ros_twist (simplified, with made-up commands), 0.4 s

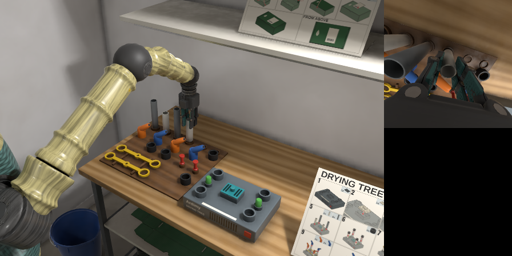R 947 -133 124, 0 -1 -100, 0 -100 1, 28. Camera -209 -933 988, 70 47 -54, 56 -83 0

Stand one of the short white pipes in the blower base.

twist: {linear: {x: -0.058, y: -0.082, z: 0.170}, angular: {x: 0.00, y: 0.00, z: 0.00}}
gripper: {position: 0.017}
